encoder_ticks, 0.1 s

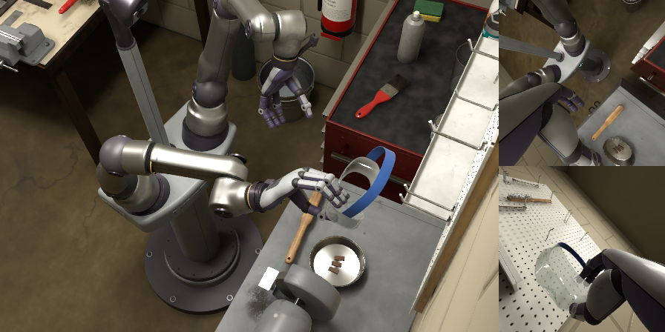R joints -23 24 76 -12 -29 -32, 698 -113 1400, 98 12 -13, 7 39 92, 40, tips 15 22 137, 25 76 137, 6 80 138, -15 82 134. L joints -37 10 72 -3 94 -147, 415 130 1218, 66 -28 -69, 75 18 64, 91, tips 16 2 137, 27 -105 138, 6 -106 138, -17 -105 134. Camera 967 -615 2432, -38 39 -84, 78 62 -7
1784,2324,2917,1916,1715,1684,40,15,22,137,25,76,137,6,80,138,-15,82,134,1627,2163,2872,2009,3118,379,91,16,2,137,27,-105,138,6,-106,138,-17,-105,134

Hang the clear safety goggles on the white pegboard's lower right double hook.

1779,2361,2825,1978,1711,1631,25,15,39,133,24,70,136,5,73,136,-15,80,134,1627,2165,2871,2009,3119,379,91,17,2,137,27,-105,138,5,-106,138,-16,-106,134
